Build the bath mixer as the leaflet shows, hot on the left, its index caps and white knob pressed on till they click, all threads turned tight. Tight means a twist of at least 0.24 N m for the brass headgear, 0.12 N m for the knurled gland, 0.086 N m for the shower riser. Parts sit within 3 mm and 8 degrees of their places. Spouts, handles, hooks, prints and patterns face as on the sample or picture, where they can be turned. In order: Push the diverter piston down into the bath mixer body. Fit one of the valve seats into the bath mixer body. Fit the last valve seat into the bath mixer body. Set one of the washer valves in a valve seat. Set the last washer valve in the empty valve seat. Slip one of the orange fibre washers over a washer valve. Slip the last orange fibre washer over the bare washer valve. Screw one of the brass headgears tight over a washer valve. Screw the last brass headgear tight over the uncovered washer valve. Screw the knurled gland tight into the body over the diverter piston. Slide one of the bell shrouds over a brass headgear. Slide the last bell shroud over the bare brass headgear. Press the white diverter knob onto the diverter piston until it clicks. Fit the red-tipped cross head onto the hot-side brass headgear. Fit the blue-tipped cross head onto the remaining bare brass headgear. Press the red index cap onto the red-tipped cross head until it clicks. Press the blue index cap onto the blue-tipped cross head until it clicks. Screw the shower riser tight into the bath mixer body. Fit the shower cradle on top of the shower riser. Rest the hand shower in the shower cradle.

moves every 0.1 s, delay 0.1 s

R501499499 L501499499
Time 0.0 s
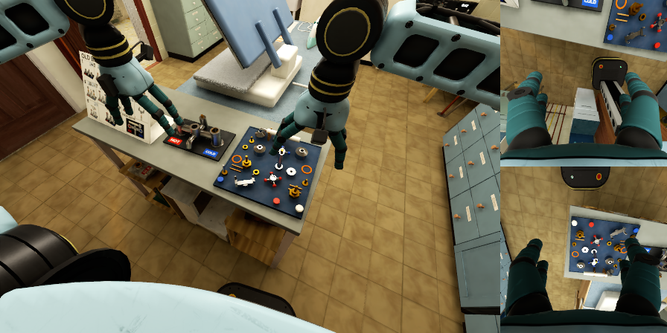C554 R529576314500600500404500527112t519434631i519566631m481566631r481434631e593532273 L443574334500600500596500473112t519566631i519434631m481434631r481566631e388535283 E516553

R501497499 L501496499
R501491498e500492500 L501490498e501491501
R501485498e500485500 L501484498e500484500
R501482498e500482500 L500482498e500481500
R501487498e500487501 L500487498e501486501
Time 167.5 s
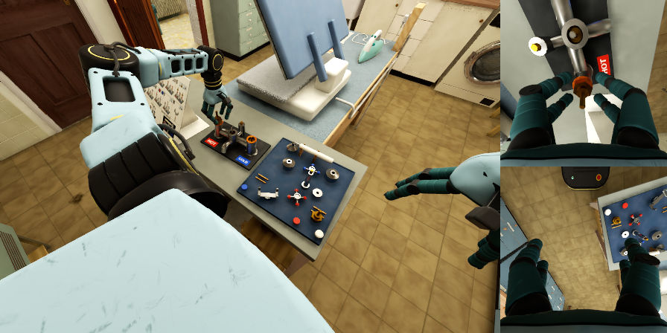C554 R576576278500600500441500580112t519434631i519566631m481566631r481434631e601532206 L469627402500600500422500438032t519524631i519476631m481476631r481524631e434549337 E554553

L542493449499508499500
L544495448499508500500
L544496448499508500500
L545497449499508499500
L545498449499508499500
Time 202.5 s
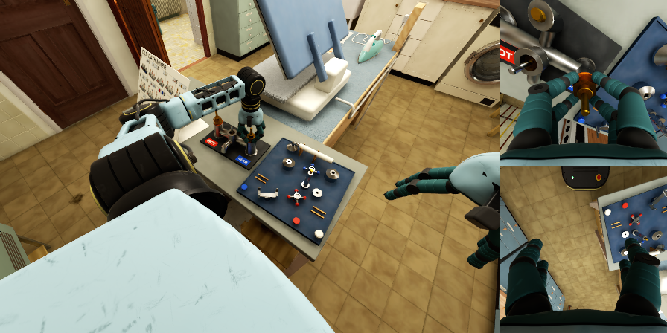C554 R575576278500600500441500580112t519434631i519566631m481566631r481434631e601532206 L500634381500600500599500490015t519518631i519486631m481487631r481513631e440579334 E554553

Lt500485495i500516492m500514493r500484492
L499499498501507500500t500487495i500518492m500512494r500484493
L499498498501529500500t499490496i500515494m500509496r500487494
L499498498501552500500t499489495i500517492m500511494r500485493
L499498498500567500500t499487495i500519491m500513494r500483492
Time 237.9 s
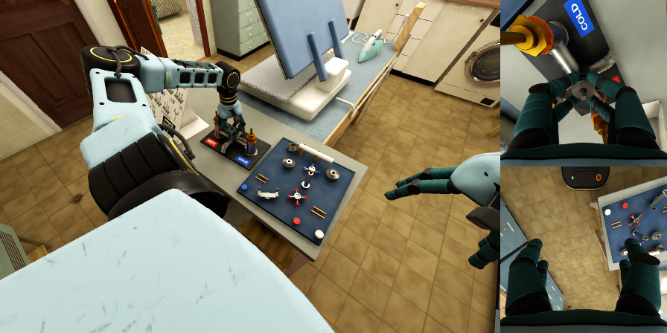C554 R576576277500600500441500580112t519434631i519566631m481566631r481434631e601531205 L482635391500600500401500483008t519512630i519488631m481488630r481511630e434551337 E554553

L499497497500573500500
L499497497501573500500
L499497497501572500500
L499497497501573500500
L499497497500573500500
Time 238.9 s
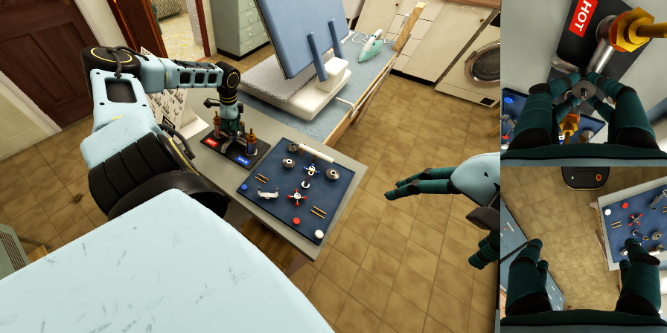C554 R576576277500600500441500580112t519434631i519566631m481566631r481434631e601531205 L482635391500600500532500595008t519512630i519488631m481489630r481511630e434552337 E554553

hold
Lt499493497i500513494m500511495r500487494
Lt499492497i500514494m500512495r500486494
Li500515493m500513494r500485493
Lt500495498i500509496m500508496r500491496
Lt500499499i500501499m500501499r500498499
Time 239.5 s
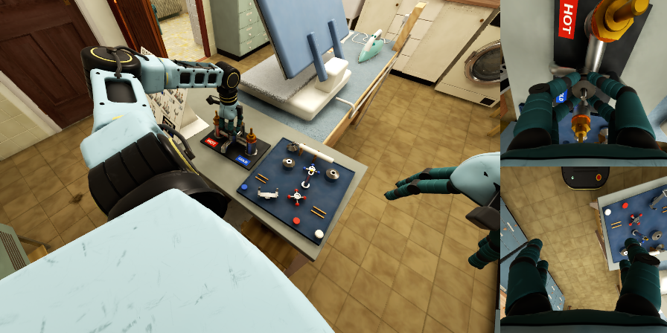C554 R576576277500600500441500580112t519434631i519566631m481566631r481434631e601531205 L482635391500600500542500591008t519512630i519488631m481488630r481512631e434552337 E554553

Lt500502500i500498500m500498500r500502500
Lt500504500i500496500m500496500r500504500
Lt500505500i500494500m500495500r500506500
Lt499506500i500494500m500494500r500507500
hold
Lr500503500
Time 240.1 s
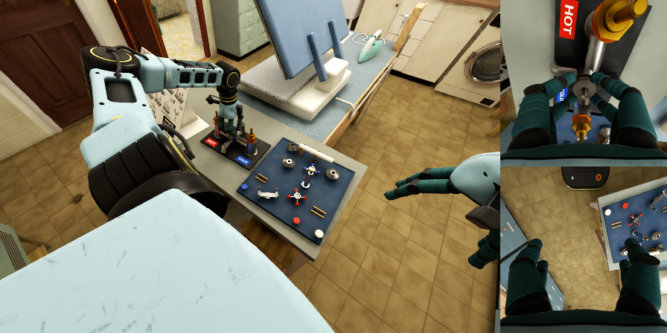C554 R576576278500600500441500580112t519434631i519566631m481566631r481434631e601532206 L482634392500600500542500591022t519519630i519481631m481482630r481519631e434551338 E554553

L500499498500491500500
L500499498500470500500
L500499498500448500500r500499500
L499499498500435500500
L499499498499429500500
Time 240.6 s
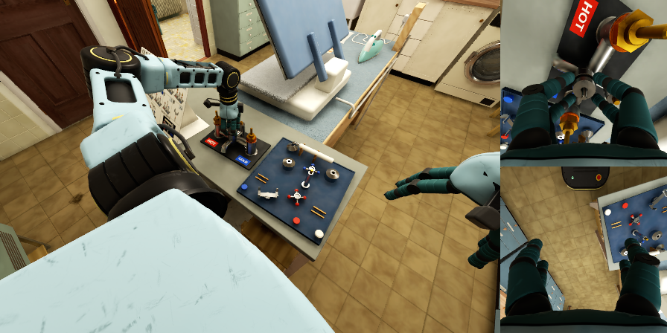C554 R576576278500600500441500580112t519434631i519566631m481566631r481434631e601532206 L482634391500600500506500600024t518520630i519480631m481480630r481520631e434551338 E554553

L499499498499428500500
L500499499499427500500
L500499499500428500500
L500499499500427500500
L500499498500427500500
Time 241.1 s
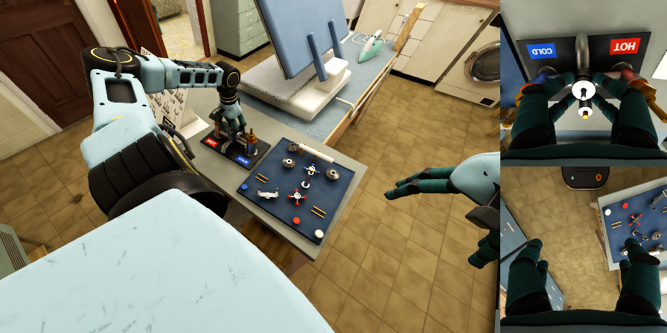C554 R576576278500600500441500580112t519434631i519566631m481566631r481434631e601532206 L482634391500600500411500546024t518520630i519480631m481480630r481520631e434552338 E554553

L499499498500427500500
L499499498500428500500
L499499498500428500500
L500498498500427500500
L500498499500427500500
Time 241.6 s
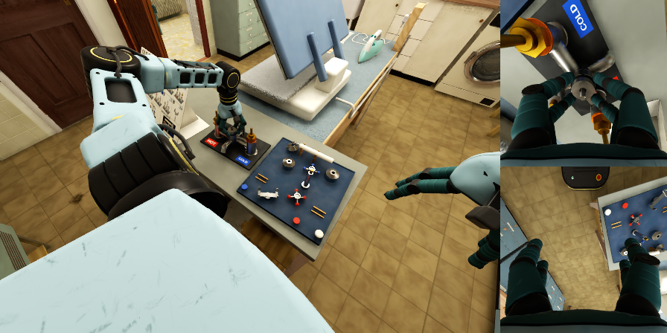C554 R576576278500600500441500580112t519434631i519566631m481566631r481434631e601531206 L482634391500600500411500454024t518520630i519480631m481480630r481520631e434552338 E554553

L500499499500427500500
L500499499500427500500
L500499498500428500500
L499499498500428500500
L499499498500427500500
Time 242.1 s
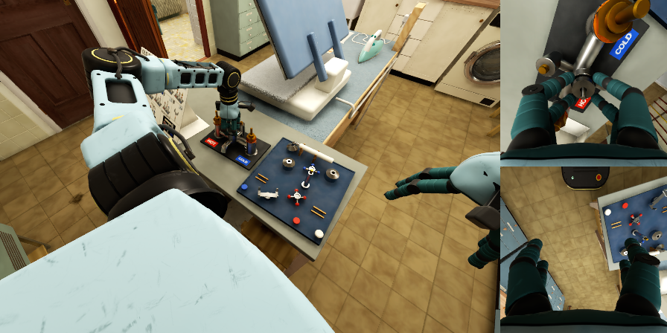C554 R576576278500600500441500580112t519434631i519566631m481566631r481434631e601531206 L482634391500600500497500400024t518520630i519480631m481480630r481520631e434552338 E554553

L499499498500427500500
L500499498500427500500
L500499498500428500500
L500499498500428500500
L499499498500427500500
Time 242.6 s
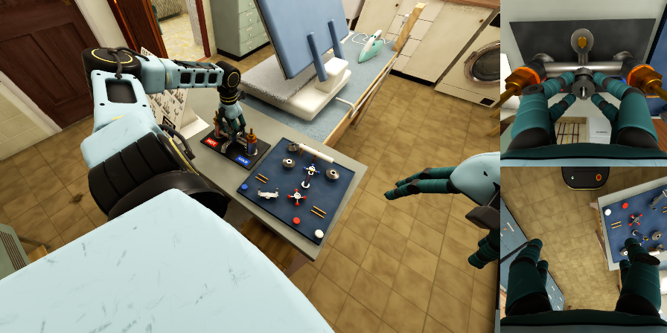C554 R576576278500600500441500580112t519434631i519566631m481566631r481434631e601531206 L482634391500600499585500448024t518520630i519480631m481480630r481520631e434552338 E554553

L499499499500427500500
L499499499500436500500
L500499499500458500500
hold
hold
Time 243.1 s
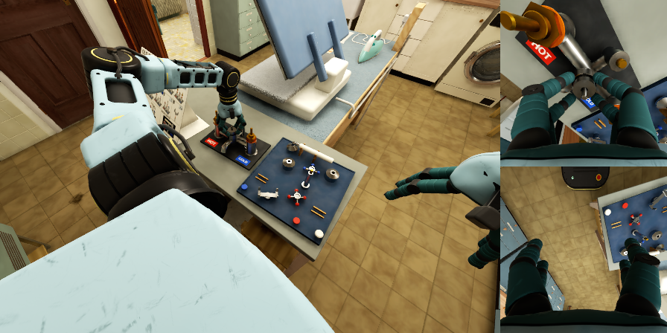C554 R576576278500600500441500580112t519434631i519566631m481566631r481434631e601531206 L482634391500600499594500534024t518520630i519480631m481480630r481520631e434552338 E554553

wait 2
Lt500498500i500503500m500502500r500497500
Lt500496500i500504500m500503500r500496500
Li500504500r500496500
Lt500496500i500504500m500503500r500496500
Lt500496500i500504500m500503500r500496500
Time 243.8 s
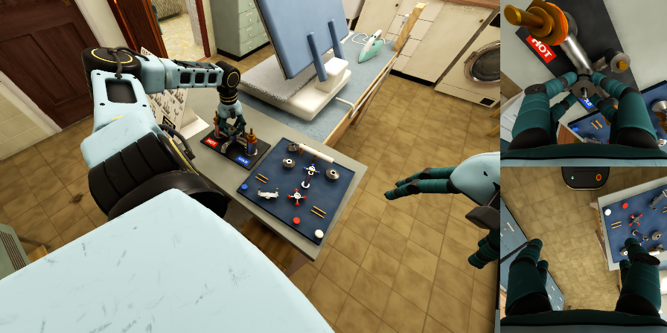C554 R576576278500600500441500580112t519434631i519566631m481566631r481434631e601531206 L482634391500600499594500535017t518516630i519484631m481483630r481516631e434552338 E554553

Li500504500m500503500r500496500
Lt500499500i500504500m500503500r500496500
Lt500502500i500499500m500503500r500501500
Li500499500m500503501r500501500
L499499498t500499500i500503499m500501500r500497499
Lt500494499i500509497m500506498r500490497
Lt500493498i500511496m500508496r500488496
L500499498501501501500t500493498i500511496m500509496
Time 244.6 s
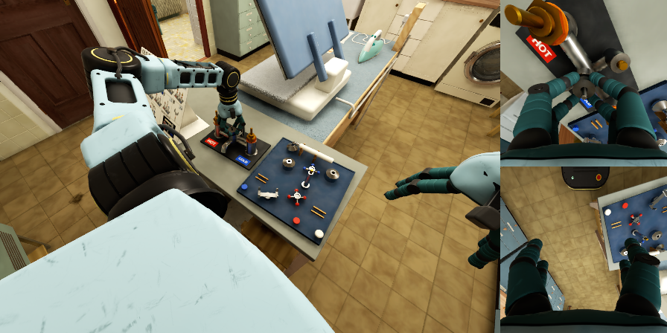C554 R576576278500600500441500580112t519434631i519566631m481566631r481434631e601531206 L482634391500600499594500535011t518514631i519487631m481487631r481512631e434552338 E554553

L499498498501518500500i500511496m500509496r500489496
L499498498500541500500r500489495
L499498498500560500500t500494497i500511495m500509496
L500498498500569500500t500492497i500513495m500510496r500487495
L500498498501572500500i500514494m500512495r500486494
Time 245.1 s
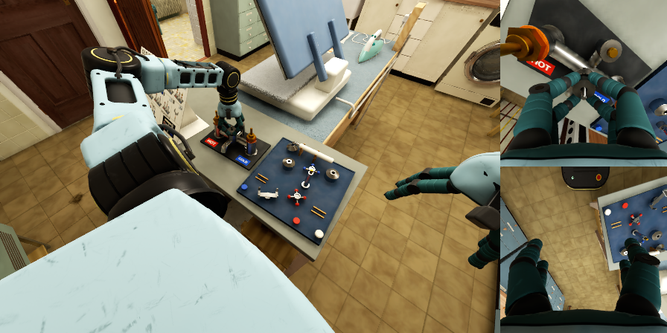C554 R576576278500600500441500580112t519434631i519566631m481566631r481434631e601531206 L482634391500600500598500478009t519513630i519488631m481488630r481511631e434552337 E554553

L500498498500573500500t500491496i500515493m500513494r500485493
L499498498500573500500t500492497
L499498498500573500500
L500498498500573499500
L500498498500573499500
